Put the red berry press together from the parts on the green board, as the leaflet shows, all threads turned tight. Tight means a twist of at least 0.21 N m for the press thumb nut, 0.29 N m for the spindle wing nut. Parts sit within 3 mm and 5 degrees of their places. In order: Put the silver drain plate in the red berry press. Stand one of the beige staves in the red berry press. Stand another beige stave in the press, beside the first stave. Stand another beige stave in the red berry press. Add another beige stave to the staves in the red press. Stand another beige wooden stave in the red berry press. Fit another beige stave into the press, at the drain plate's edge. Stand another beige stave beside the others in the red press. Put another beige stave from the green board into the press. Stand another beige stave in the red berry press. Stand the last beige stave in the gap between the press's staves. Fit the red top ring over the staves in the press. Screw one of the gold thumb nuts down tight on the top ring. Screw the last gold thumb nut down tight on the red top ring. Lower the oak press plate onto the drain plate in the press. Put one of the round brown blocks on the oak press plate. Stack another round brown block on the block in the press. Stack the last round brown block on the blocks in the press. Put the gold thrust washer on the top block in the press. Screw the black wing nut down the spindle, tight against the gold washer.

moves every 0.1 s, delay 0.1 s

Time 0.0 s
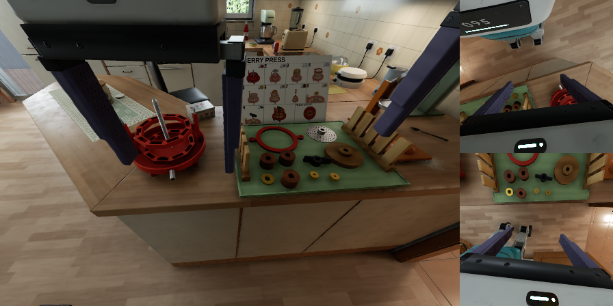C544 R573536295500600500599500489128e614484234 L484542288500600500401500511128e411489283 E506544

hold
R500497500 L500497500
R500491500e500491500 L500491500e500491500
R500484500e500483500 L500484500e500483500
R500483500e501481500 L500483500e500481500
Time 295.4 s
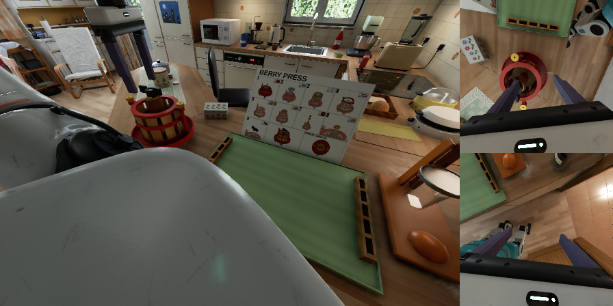C544 R593535205500600500553500415128e571487136 L437548372500600501482501402095e404499306 E558544

L509494471
L506496481e495503492
L503498491e496505499
hold
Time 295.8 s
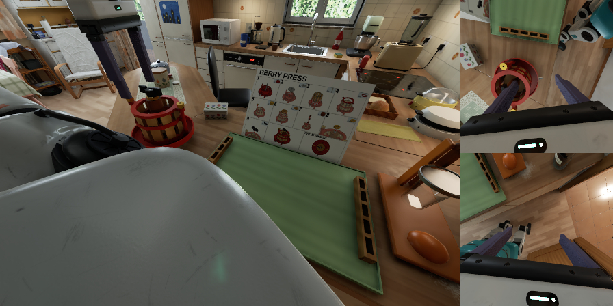C544 R593535205500600500553500415128e571487136 L441545359501600501482501402100e401499298 E558544

hold
hold
hold
hold
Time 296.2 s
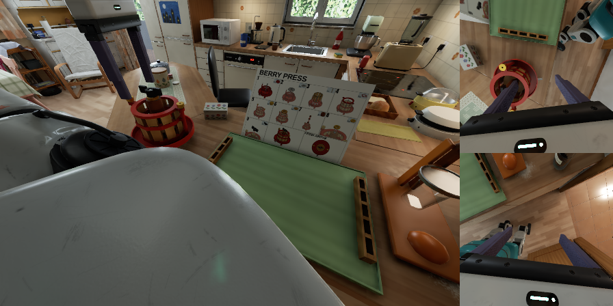C544 R593535205500600500553500415128e571488136 L441545358501600500482500402100e401499298 E558544

hold
hold
hold
hold
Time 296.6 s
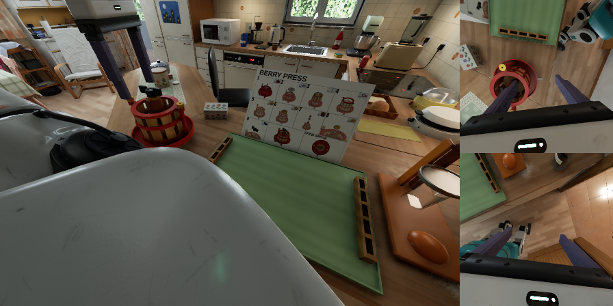C544 R593535205500600500553500415128e571488136 L441545358501600500482500402100e401499298 E558544

hold
hold
hold
hold
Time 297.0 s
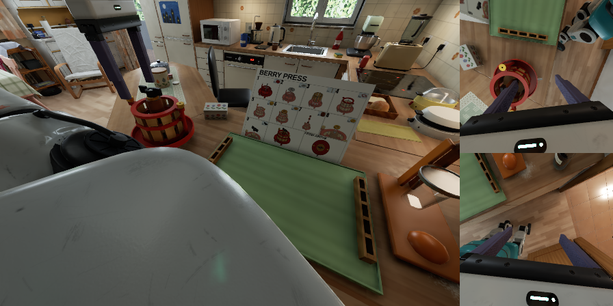C544 R593535205500600500553500415128e571488136 L441545358501600500482500402100e401499298 E558544

done
